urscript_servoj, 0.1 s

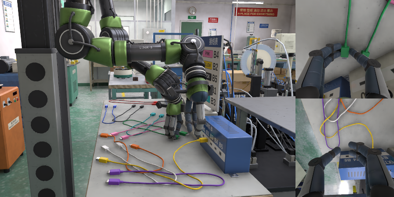R joints 5 -13 105 -40 -88 -95, 376 -319 134, 1 0 -100, 0 100 0, 19, tips 0 -19 146, 12 17 147, -12 17 146. L joints -52 10 60 -40 -81 -70, 379 -48 17, 0 1 -100, 68 74 0, 18, tips 0 19 146, 12 -17 147, -12 -17 147. Torso joints 816. Base. Camera 147 -1000 383, 12 97 -22, 99 -13 0
servoj([0.0905, -0.2324, 1.8378, -0.6944, -1.5298, -1.6583]) # right
rq_move(217) # right
set_thumb([0.000, -0.019, 0.146]) # right
set_index([0.012, 0.017, 0.147]) # right
set_middle([-0.012, 0.017, 0.146]) # right
servoj([-0.9093, 0.1663, 1.0510, -0.7015, -1.4094, -1.2207]) # left
rq_move(218) # left
set_thumb([0.000, 0.019, 0.146]) # left
set_index([0.012, -0.017, 0.147]) # left
set_middle([-0.012, -0.017, 0.147]) # left
set_torso([0.816])
set_base([0.000, 0.000, 0.0000])

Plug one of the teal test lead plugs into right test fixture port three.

set_index([0.012, 0.017, 0.146]) # right
servoj([-0.9088, 0.1637, 1.0576, -0.7002, -1.4126, -1.2244]) # left
rq_move(255) # left
set_thumb([0.000, -0.007, 0.132]) # left
set_index([0.012, 0.003, 0.138]) # left
set_middle([-0.012, 0.003, 0.138]) # left
set_base([0.000, 0.000, 0.0002])
